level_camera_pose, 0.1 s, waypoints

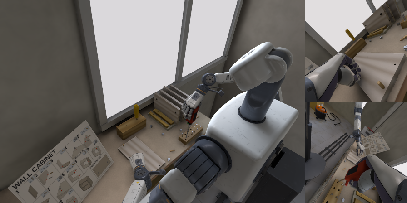R 249 803 852, -5 100 -4, -73 -6 -68, 36, tips 16 23 124, 21 74 125, 4 74 125, -12 69 121, -28 71 109. L -39 997 670, -10 90 42, 21 43 -88, 2, tips 15 -38 124, 24 -56 125, 6 -56 125, -10 -41 66, -21 -39 59. Base. Camera 1031, 2 64 77, 100 -4 0
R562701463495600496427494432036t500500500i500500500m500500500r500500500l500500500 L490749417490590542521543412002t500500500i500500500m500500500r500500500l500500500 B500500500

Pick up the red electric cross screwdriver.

R562697463496600496427494432022t502534487i500483496m501489497 L490751417491591540520541411023t499520504r500500499 B500499500
